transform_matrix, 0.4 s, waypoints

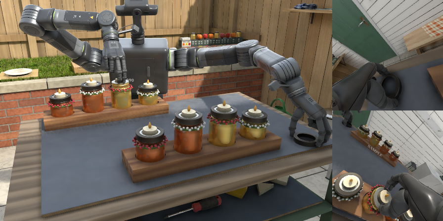R 419 -46 1019, 2 0 -100, 95 30 2, 49, tips 15 14 125, 24 78 126, 7 77 125, -10 41 62, -22 40 56. L 662 570 885, 1 1 -100, -76 -65 -2, 70, tips 15 -3 124, 24 -88 125, 6 -89 125, -10 -40 66, -21 -39 59. Base. Camera 1468 107 1290, -93 2 -36, 2 100 0
right matrix: -0.297 0.955 0.019 0.419 0.955 0.297 0.005 -0.046 -0.001 0.020 -1.000 1.019; gripper: 0.049; thumb: 0.015 0.014 0.125; index: 0.024 0.078 0.126; middle: 0.007 0.077 0.125; ring: -0.010 0.041 0.062; little: -0.022 0.040 0.056
left matrix: 0.651 -0.759 0.013 0.662 -0.759 -0.651 0.010 0.570 0.001 -0.016 -1.000 0.885; gripper: 0.070; thumb: 0.015 -0.003 0.124; index: 0.024 -0.088 0.125; middle: 0.006 -0.089 0.125; ring: -0.010 -0.040 0.066; little: -0.021 -0.039 0.059
base: 0.000 0.000 0.000

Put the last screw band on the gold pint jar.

right matrix: -0.298 0.955 0.013 0.419 0.955 0.298 0.007 -0.046 0.003 0.015 -1.000 1.018; gripper: 0.048; thumb: 0.015 0.015 0.124; index: 0.024 0.079 0.126; middle: 0.007 0.078 0.125; ring: -0.010 0.041 0.065; little: -0.022 0.040 0.058
left matrix: 0.651 -0.759 0.013 0.662 -0.759 -0.651 0.010 0.570 0.001 -0.016 -1.000 0.899; gripper: 0.052; thumb: 0.017 -0.040 0.119; index: 0.023 -0.070 0.124; middle: 0.006 -0.071 0.122; ring: -0.010 -0.040 0.060; little: -0.020 -0.040 0.054
